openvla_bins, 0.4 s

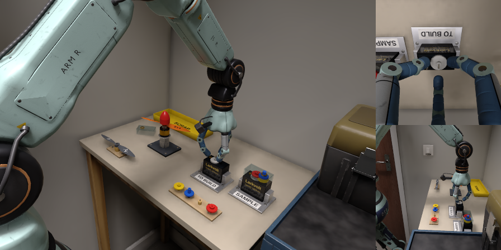R 85 85 798, -5 90 44, -28 -44 85, 32, tips 0 -24 146, 21 12 146, -21 12 146. Base. Camera 510, 5 -90 -44

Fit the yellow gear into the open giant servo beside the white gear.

81 135 94 128 146 136 60 128 127 128 128 128 128 127 128 128 128 128 128
